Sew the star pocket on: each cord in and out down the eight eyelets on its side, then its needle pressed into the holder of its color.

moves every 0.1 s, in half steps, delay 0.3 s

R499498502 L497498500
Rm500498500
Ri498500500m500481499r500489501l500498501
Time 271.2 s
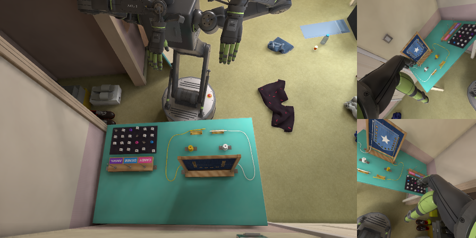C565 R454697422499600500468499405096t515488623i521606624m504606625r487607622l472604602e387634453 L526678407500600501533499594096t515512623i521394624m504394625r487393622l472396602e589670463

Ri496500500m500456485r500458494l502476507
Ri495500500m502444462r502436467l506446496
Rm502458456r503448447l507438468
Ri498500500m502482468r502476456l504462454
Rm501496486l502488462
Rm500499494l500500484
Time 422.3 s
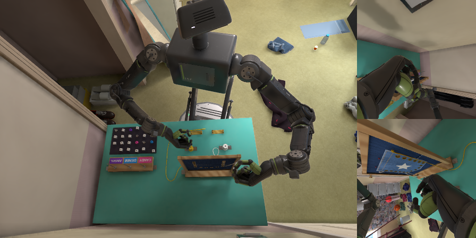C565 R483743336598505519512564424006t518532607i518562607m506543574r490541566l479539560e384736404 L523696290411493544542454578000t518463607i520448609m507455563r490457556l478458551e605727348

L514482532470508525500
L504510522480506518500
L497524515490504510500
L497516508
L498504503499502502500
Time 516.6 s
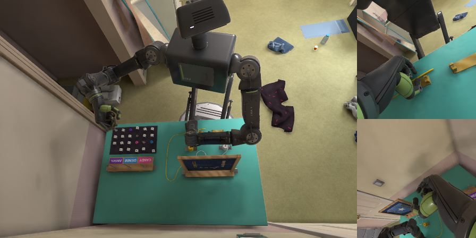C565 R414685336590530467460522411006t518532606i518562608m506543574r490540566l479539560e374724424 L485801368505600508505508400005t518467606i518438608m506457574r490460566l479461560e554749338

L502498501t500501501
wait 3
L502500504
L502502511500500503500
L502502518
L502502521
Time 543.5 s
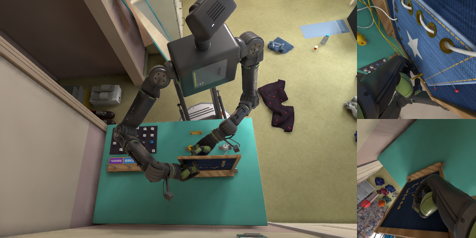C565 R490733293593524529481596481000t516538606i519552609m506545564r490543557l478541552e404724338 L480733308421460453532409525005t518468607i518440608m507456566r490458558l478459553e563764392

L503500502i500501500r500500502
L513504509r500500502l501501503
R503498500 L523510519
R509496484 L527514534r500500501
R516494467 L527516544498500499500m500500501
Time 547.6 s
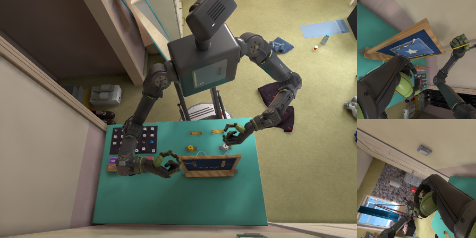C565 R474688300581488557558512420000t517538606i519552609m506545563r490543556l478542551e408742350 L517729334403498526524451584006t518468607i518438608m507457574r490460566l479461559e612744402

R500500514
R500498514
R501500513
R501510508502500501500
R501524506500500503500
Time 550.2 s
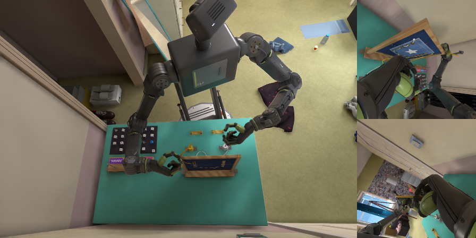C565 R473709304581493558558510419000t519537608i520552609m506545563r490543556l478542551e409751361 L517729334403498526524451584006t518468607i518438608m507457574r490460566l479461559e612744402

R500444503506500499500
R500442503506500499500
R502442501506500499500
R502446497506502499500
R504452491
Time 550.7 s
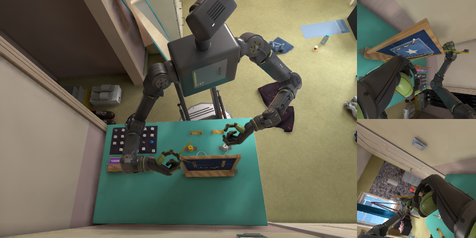C565 R473698304581491558558514420000t518537608i520552609m506545563r490543556l478542551e406746356 L517729334403498526524451584006t518468607i518438608m507457574r490460566l479461559e612744402

R507470483503500500500
R507488476
R506498485
R502498497
hold
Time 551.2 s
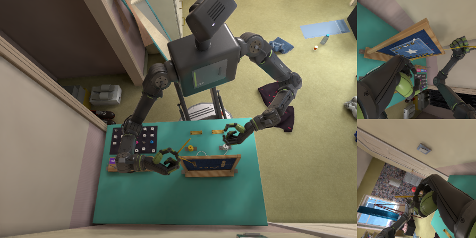C565 R474688302582488557558516420000t518537608i520552609m506545563r490543556l478542551e406741350 L517729334403498526523451584006t518468607i518438608m507457574r490460566l479461559e612744402

hold
hold
hold
hold
hold
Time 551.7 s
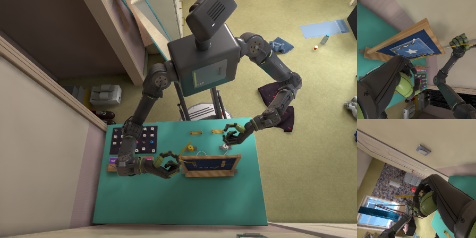C565 R474687299582488557558517420000t518537608i520552609m506545563r490543556l478542551e406740349 L517729334403498526524451584006t518468607i518438608m507457574r490460566l479461559e612744402

hold
hold
hold
hold
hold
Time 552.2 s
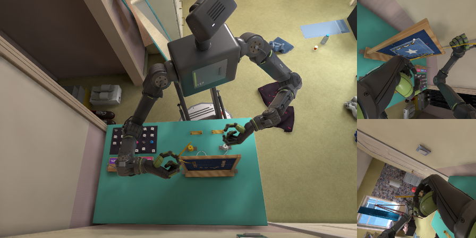C565 R474687299582488557558517420000t518537608i520552609m506545563r490543556l478542551e406740349 L517729334403498526523451584006t518468607i518438608m507457574r490460566l479461559e612744402

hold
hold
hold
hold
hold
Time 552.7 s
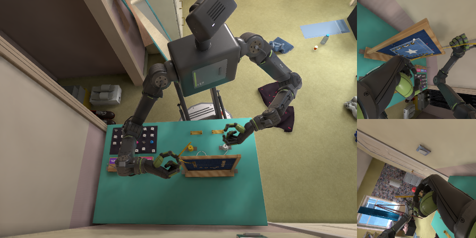C565 R474687299582488557558517420000t518537608i520552609m506545563r490543556l478542551e406740349 L517729334403498526524451584006t518468607i518438608m507457574r490460566l479461559e612744402

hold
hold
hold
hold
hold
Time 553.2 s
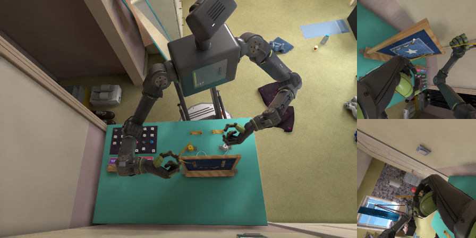C565 R474687299582488557558517420000t518537608i520552609m506545563r490543556l478542551e406740349 L517729334403498526524451584006t518468607i518438608m507457574r490460566l479461559e612744402

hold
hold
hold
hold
R499486504499504502500
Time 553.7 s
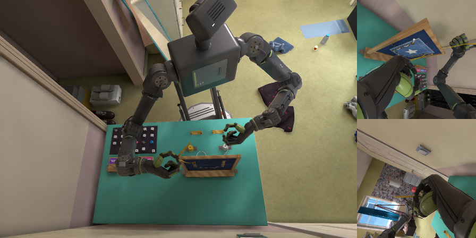C565 R474687299582488557558517420000t518537608i520552609m506545563r490543556l478542551e406740349 L517729334403498526524451584006t518468607i518438608m507457574r490460566l479461559e612744402

R494480505495508504500
R483488510493518507500
R475502511490526510500
R471508514486530512500
R471510514486532512500
R472510515486532512500
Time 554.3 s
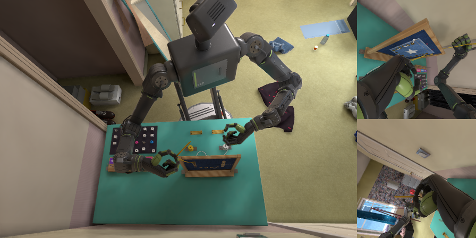C565 R472686300587493549549516414000t518537608i520552609m506545563r490543556l478542551e401739353 L517729334403497526524451584006t518468607i518438608m507457574r490460566l479461559e612744402

R474510513486530512500
R475510514488530513500
R475512514488530513500
R478516514487528511500 L500498503
R481520513490522507500
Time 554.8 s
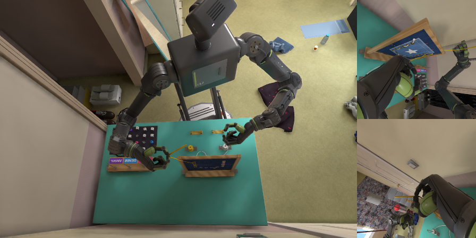C565 R464690302597508521520508402000t518537608i520552609m506545563r490543556l478542551e395742367 L517729334403498526523451584006t518468607i518438608m507457574r490460566l479461559e612744402

R489524509494514505500
R497528505
R502532504
R503532502
R503530502
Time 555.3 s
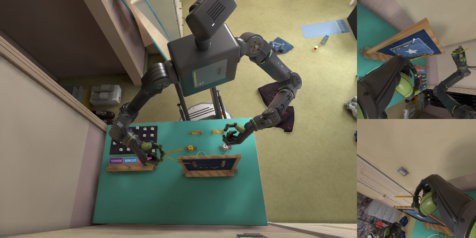C565 R459695303599517500500500400000t518537608i520552609m506545563r490543556l478542551e397746376 L517729334403498526524451584006t518468607i518438608m507457574r490460566l479461559e612744402

R500530503
R500532503
R500532503502500501500
R500530503
R503530502
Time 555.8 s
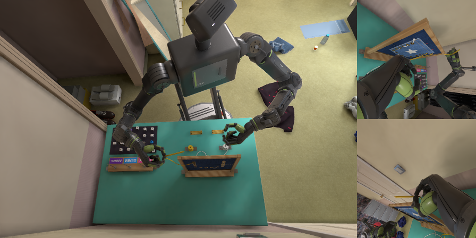C565 R459704303599517500500500400000t518537608i520552609m506545563r490543556l478542551e401752381 L517729334403498526524451584006t518468607i518438608m507457574r490460566l479461559e612744402

R505530503
R506530502
R510528503
R515526503
R520524502
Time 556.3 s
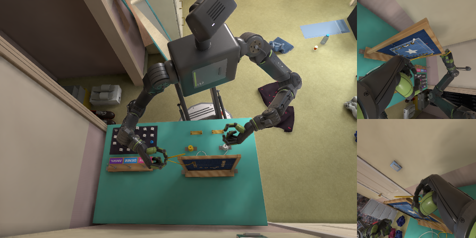C565 R460713303599517500500500400000t518537608i520552609m506545563r490543556l478542551e404755386 L517729334403498526524451584006t518468607i518438608m507457574r490460566l479461559e612744402

R523522502
R525516503
R525512503
R516506502
R506500502
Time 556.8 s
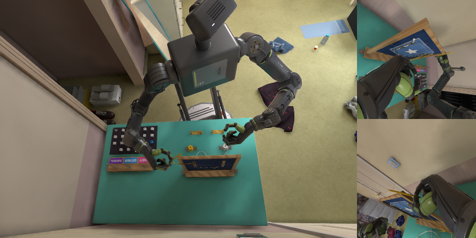C565 R464721303599517500500500400000t517538607i520552609m506545563r490543556l478542551e408758390 L517729334403498526523451584006t518468607i518438608m507457574r490460566l479461559e612744402

hold
hold
hold
R489490502499500502500
R479480502
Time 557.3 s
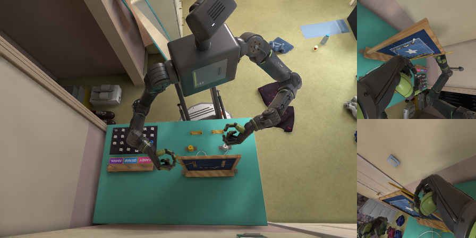C565 R467722303599517500500500400000t517538607i520552609m506545563r490543556l478542551e410759390 L517729334403498526524451584006t518468607i518438608m507457574r490460566l479461559e612744402

R486462502e488490482
R499446502
R506434499
R509432501
R509444501
